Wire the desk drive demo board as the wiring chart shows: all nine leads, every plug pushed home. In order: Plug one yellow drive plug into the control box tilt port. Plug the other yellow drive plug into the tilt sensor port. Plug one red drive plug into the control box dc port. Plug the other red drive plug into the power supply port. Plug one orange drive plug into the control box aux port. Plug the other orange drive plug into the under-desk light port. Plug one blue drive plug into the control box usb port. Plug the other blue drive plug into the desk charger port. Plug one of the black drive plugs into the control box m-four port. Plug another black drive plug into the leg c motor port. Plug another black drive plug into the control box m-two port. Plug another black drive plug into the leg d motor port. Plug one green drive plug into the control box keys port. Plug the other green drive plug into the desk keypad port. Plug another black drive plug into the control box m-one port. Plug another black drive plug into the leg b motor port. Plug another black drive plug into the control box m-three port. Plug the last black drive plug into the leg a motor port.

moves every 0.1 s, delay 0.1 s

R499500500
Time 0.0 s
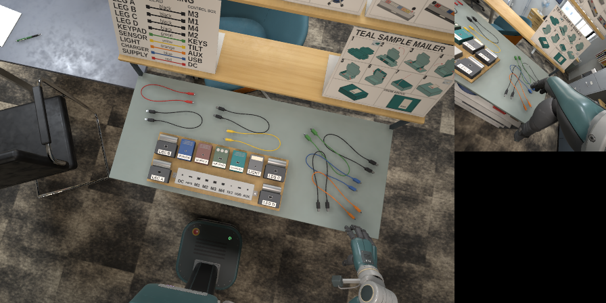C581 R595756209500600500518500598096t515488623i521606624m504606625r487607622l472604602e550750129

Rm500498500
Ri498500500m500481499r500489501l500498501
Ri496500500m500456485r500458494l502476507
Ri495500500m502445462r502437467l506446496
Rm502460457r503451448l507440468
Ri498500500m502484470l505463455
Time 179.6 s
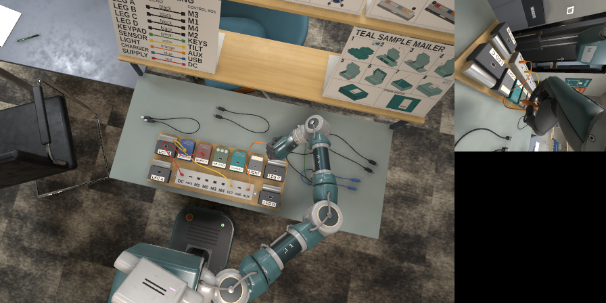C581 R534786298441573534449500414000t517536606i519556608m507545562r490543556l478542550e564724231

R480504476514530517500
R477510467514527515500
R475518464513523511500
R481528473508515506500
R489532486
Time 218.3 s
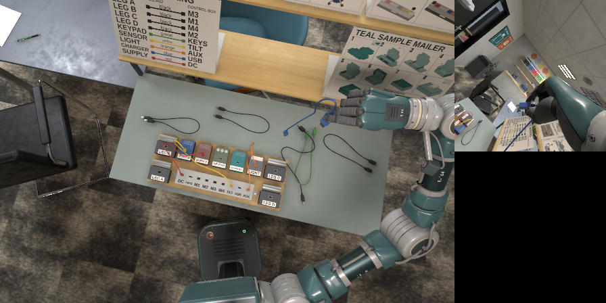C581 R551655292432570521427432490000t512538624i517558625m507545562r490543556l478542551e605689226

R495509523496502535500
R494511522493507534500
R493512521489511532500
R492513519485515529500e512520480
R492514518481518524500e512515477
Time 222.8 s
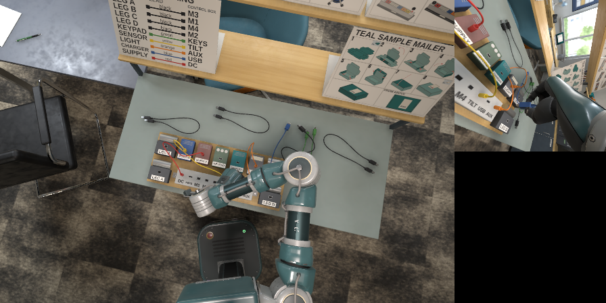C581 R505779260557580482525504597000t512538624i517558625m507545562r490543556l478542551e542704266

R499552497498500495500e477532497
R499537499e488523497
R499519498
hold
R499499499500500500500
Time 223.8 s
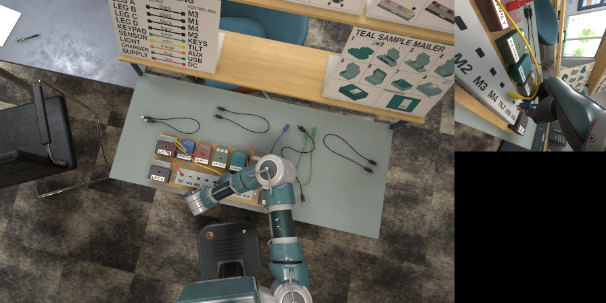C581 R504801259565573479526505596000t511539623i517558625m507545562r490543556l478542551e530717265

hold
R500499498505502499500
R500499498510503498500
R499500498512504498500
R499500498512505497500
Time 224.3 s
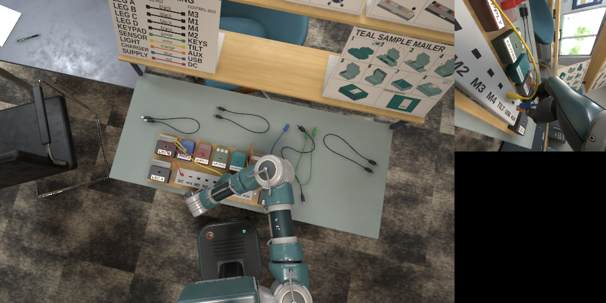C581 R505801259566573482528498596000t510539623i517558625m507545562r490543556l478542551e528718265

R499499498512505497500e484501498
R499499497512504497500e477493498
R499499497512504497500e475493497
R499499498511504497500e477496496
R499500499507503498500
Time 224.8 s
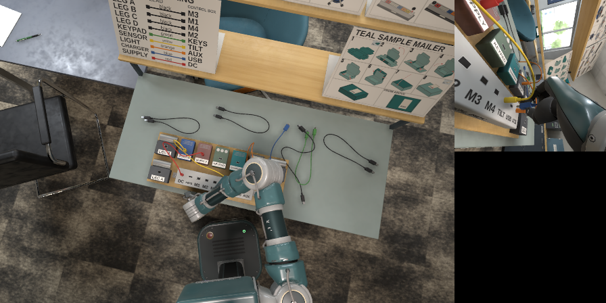C581 R505801258568573491535478591000t510539623i517558625m507545562r490543556l478542551e519718264

Rt509527487
hold
R500499498
hold
hold
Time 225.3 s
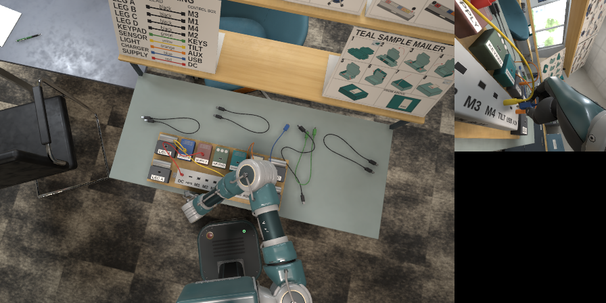C581 R505801259569572495537470588000t510539623i517558625m507545562r490543556l478542551e515718263

hold
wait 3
R500505499
R499509499501500499500
R499510499
R499508499
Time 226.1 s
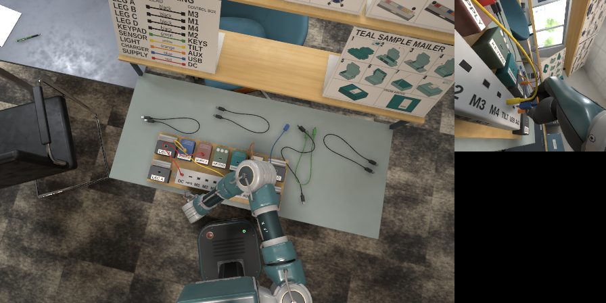C581 R505803258570571495537469588000t510539623i517558625m507545562r490543556l478542551e515719263

R500506499
R500505499
R499503499t508527488i504472486
hold
hold
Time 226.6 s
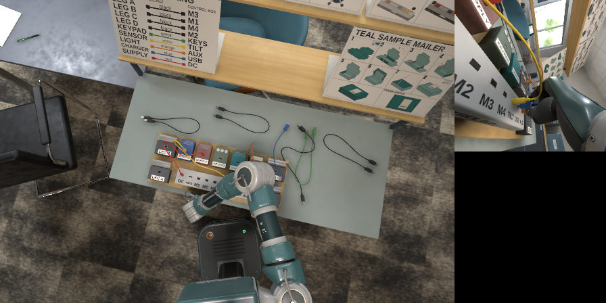C581 R505805259570571496537469588000t510539623i517559625m507545562r490543556l478542551e514722262

hold
hold
hold
hold
hold
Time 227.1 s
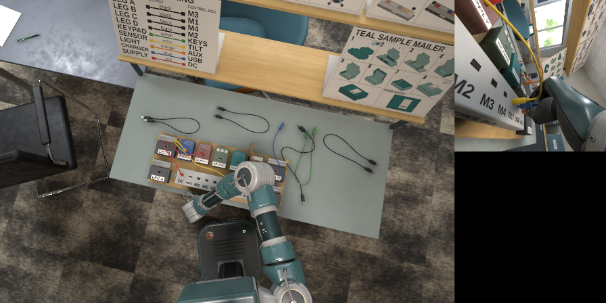C581 R505806259570571496537469588000t510539623i516558625m507545562r490543556l478542551e514722262

hold
R500502497501500500500
R500504495502500500500t511537479i508462477
R500507494503500499500t511540477i508460475e493505497
R499509493503500499500t512540476i509459474e487505495
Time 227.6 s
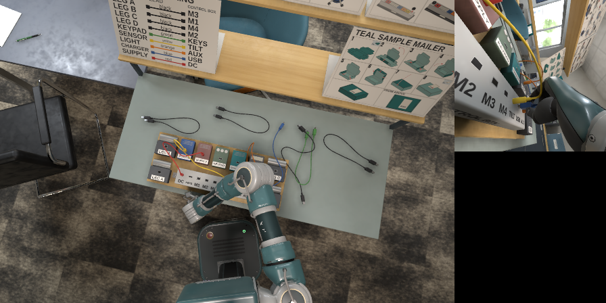C581 R505806258570571497537467587000t509539623i516558625m507545562r490543556l478542551e514722262

R499511492502500499500t512539477e488507495
R500512491502500499500e491509495
R501511492502500499500e492509495
R501510493501501499500t514531480i510453472e495508496
R501509492500501500500e494507496
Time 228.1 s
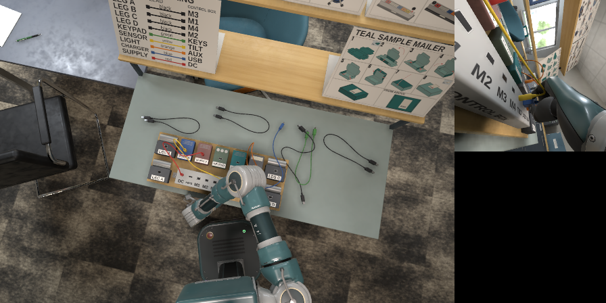C581 R504809257572569502535460585000t507549619i515566626m507545562r490543556l478542551e508725259

R501509491500500500500
R500508491t513527483
R500508491499501500500
hold
R500507492
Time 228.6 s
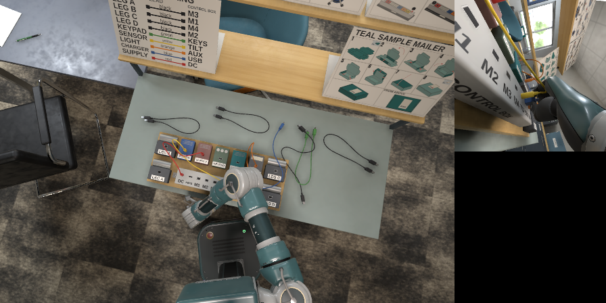C581 R504811256573568504535457583000t507554617i515571627m507546562r490543556l478542551e506727258

hold
hold
Rt513522486i510445471
R500505494t512521487i509448474
R502499501499500501500t511511494i507455481m500498503r500499502l500499501
R503494507500500500500t508491504i502475494m500496505r500498506l501499502
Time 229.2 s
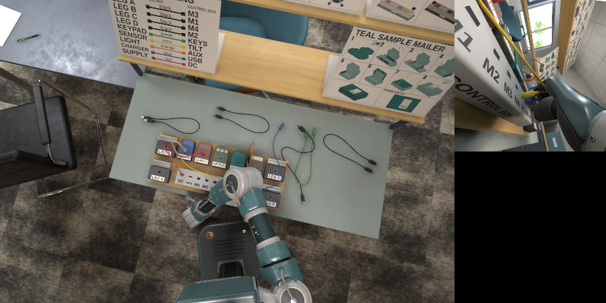C581 R504811256573568504535457583000t507554617i516571627m507546562r490543556l478542551e506727258

R502494507t507478507i500493499m500498510r500497506l501498507
R500496503t508480505i499500499m500500506r500499507e498493501
R495495501t508484503m500500504
R490492502i499503499m499500502r500501503l500499502
R485488504t504492501i500501500m499500502r500500502l500500501e491488499
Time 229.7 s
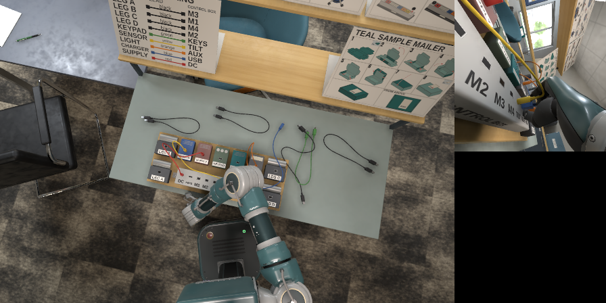C581 R504808258573568504535457583010t515529624i515565625m507543572r490540565l479540558e506723259

R483482506t501497500m500500502l500500501e488483499
R482476507t499502500m500501502e487477499
R484470506500499500500t498504499e490471500
R492462505500497501500e499464503
R501457505500493502500t499502500
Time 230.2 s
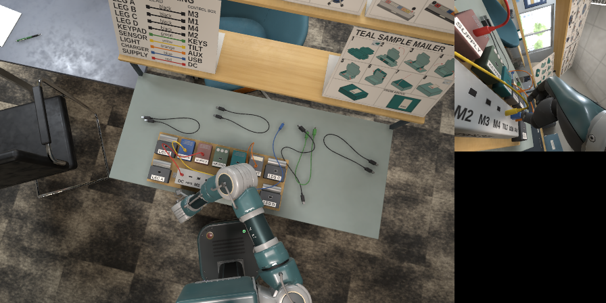C581 R496796262573568505534458584013t516527624i516566625m506544575r490540566l478539559e501713259

R512463509501483505500e525462510
R519474514501473508500e541470513
R522485516500468510500e554478514
R521491517499467510500e555477510
R520495516497467509500e559478505
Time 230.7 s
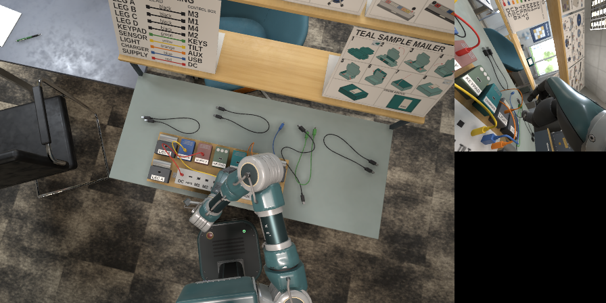C581 R502782270556577531504460592012t515528625i516565625m506544575r490540566l478539559e516696264

R518497515496467509500e576484501
R516499513496470509500e597501494
R516500512496473508500e610510482
R516500512495473507500e613513464
R515499512495472506500e607509449
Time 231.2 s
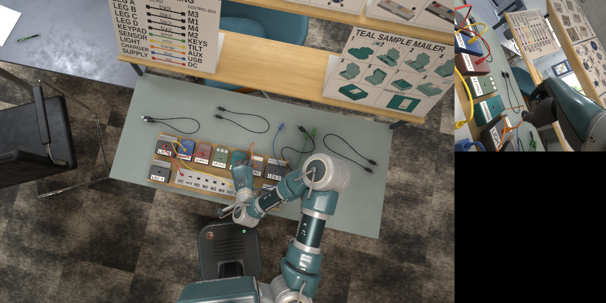C581 R510781278522586546461465585012t515528625i516565625m506544575r490540566l478539559e558692262

R514499513494471506500e592507439
R514499514493471505500e572505439
R514499514492470505500e551502447
R514500514492469504500e535501459
R514501514491469503500
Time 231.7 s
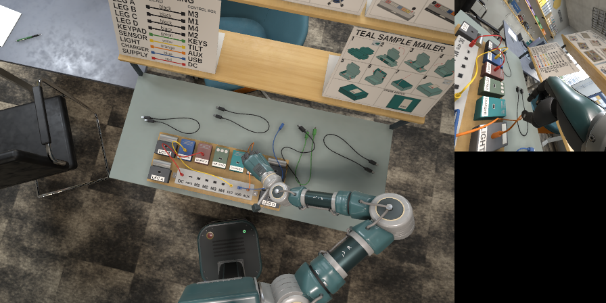C581 R516781284490592538426468558012t515528625i516565625m506544575r490540566l478539559e600694235

R514500514489468502500
R514500513488467501500
R513499512489467500500e495523510
R511499510489467499500e486521521
R510500507489467497500
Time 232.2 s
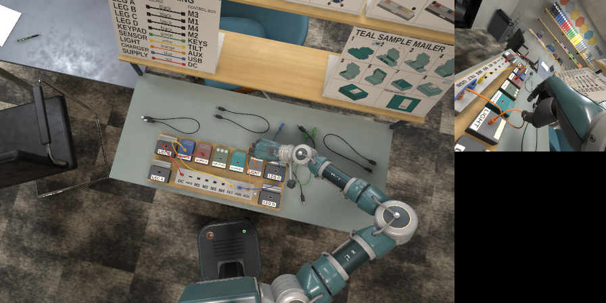C581 R522781289474596510405473512012t515528625i516565625m506544575r490540566l478539559e604699231

R507499505489467497500
R505498505490467496500
R505499505491467494500
R505499505492466493500
R505500505492466492500
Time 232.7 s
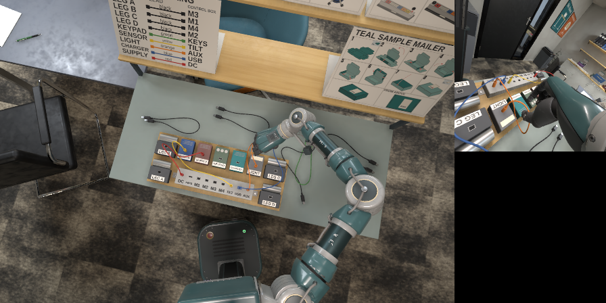C581 R528781292485597480411478460012t515528625i516565625m506544575r490540566l478539559e588703248

R505500507494466491500
R506500508495467490500
R506499509496467489500
R506500510497466489500
R506499511498466489500
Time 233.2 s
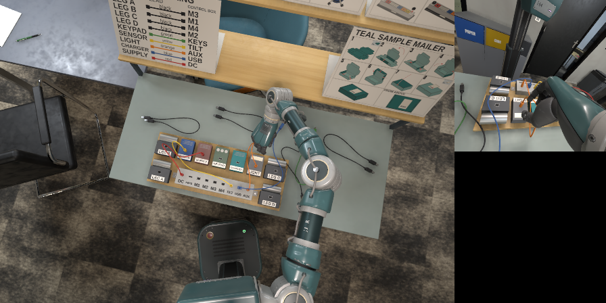C581 R533781296513594470441482421012t515528625i516565625m506544575r490540566l478539559e560708262

R507500511499466489500
R509501513501466488500
R510503514502466488500
R511505516503466489500e480505501
R512508518504465490500e491505501
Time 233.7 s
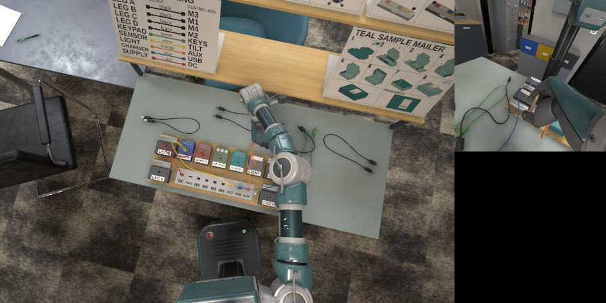C581 R540782304547587489499488401012t515528625i516565625m506544575r490540566l478539559e539711266

R512513520505465490500e497505499
R512516521507466490500e503506499
R510521519508466492500e509505499
R509526517508466493500e510505499
R507532513508468494500e511512498
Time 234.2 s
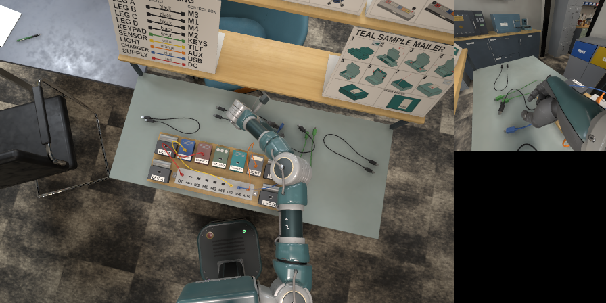C581 R547790317555578529555492417012t515528625i516565625m506544575r490540566l478539559e540713266

R504538508508471495500e515522495
R501541503506480497500e510533493
R499541500503491499500e498537492
R498529499e493528494
R497513499
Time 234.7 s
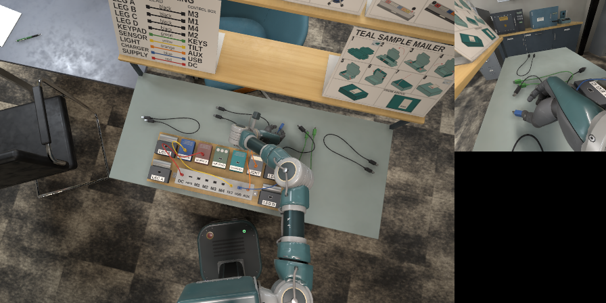C581 R549810321546571554579494439012t515528625i516565625m506544575r490540566l478539559e545725263

hold
hold
R500499498
hold
R502502502
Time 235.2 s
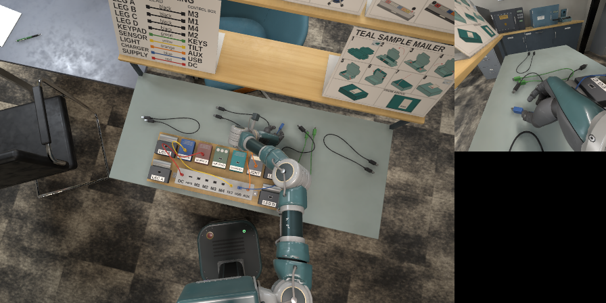C581 R549811321546571554580495440012t515528625i516565625m506544575r490540566l478539559e544728263

R510511511501500501500
R515519516501499502500e495525492
R512522512e492529490
R506520504500500501500e488526491
R500514500e489519492
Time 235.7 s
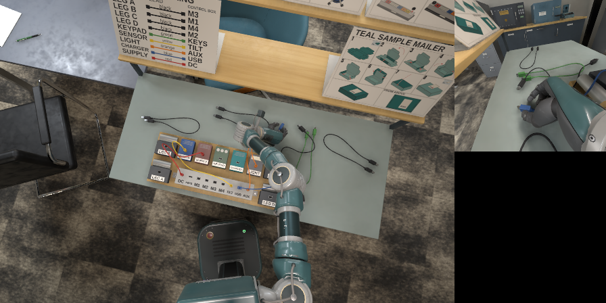C581 R554819327544571555580496440012t515528625i516565625m506544575r490540566l478539559e542736260

R499507499e493513495
hold
R500500499
Rt499500500
hold
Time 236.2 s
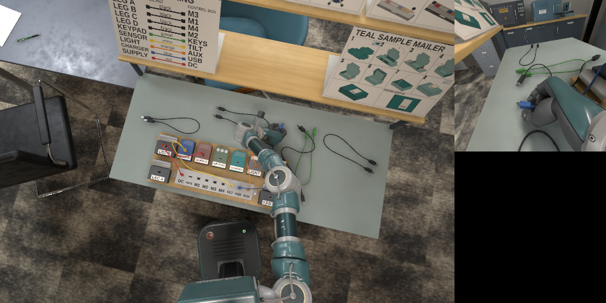C581 R554822327544571555580497440011t516528625i516565625m506544575r490540566l478539559e539741258

hold
R499499498t499504500i500497500
R499498498t499505500i500496500
Rt499506500i500496500
Rt499506500i500495500
Rt499505500i500495500
Rt499506500i500495500
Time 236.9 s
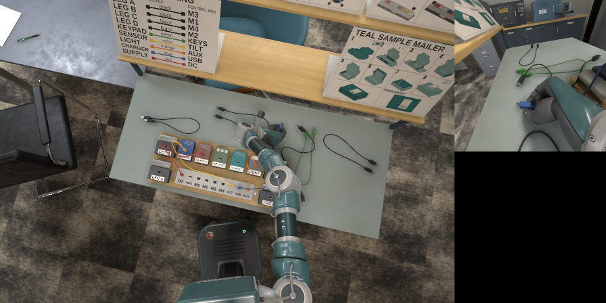C581 R554822327544571555580497440004t515533625i516561625m506544575r490540566l478539559e540741258

Rt501511497i502490497m500500499r500500499
Rt503529488i505473488m500500497r500500497l501500498
Rt506543475i509459475
R500498499t506543475i509458474m500500497r500500497l501500497
R500495499t505536482i507465481m500500497r500500497
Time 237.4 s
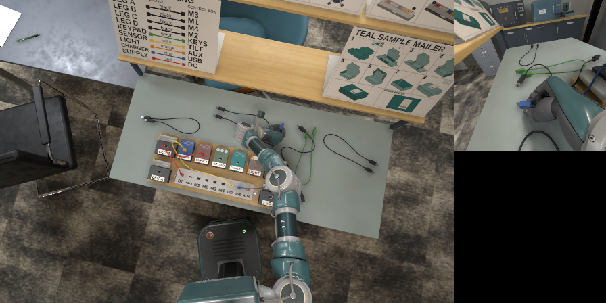C581 R554822327544571555580497440000t515538625i516558626m506544572r490540564l479539558e539741258

R499491498t503527488i505471487m500500497r500500497l501500498
R499486498t502523491i504476491m500500497r500500497l500500498
R500483498i504476490m500500497r500500497l500500498
R500487499m500500497l500500498
Rt504524490m500500497r500501497l500501498
